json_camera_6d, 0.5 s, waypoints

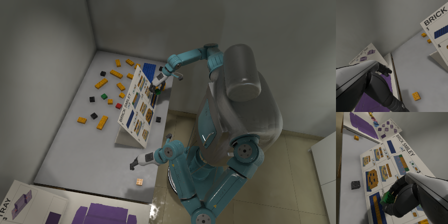R -67 -132 1367, -11 55 83, -87 35 -35, 27, tips 15 25 124, 21 66 125, 4 67 125. L -104 247 1009, -10 54 83, 99 -5 15, 96, tips 15 12 123, 21 -106 124, 4 -106 125. Base. Camera 1232, 11 -55 -83
{"right": {"position": [-0.067, -0.132, 1.367], "rotation": [0.478, 0.762, -0.438, -0.871, 0.346, -0.348], "gripper": 0.027, "thumb": [0.015, 0.025, 0.124], "index": [0.021, 0.066, 0.125], "middle": [0.004, 0.067, 0.125]}, "left": {"position": [-0.104, 0.247, 1.009], "rotation": [-0.122, -0.838, 0.532, 0.987, -0.046, 0.154], "gripper": 0.096, "thumb": [0.015, 0.012, 0.123], "index": [0.021, -0.106, 0.124], "middle": [0.004, -0.106, 0.125]}, "base": [0.000, 0.000, 0.000]}

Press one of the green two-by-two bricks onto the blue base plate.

{"right": {"position": [-0.100, -0.250, 1.489], "rotation": [0.074, 0.841, -0.537, -0.991, 0.003, -0.133], "gripper": 0.012, "thumb": [0.016, 0.039, 0.120], "index": [0.021, 0.056, 0.122], "middle": [0.004, 0.063, 0.123]}, "left": {"position": [-0.104, 0.247, 1.009], "rotation": [-0.123, -0.837, 0.533, 0.987, -0.046, 0.155], "gripper": 0.096, "thumb": [0.015, 0.012, 0.123], "index": [0.021, -0.106, 0.124], "middle": [0.004, -0.106, 0.125]}, "base": [0.000, 0.000, 0.000]}
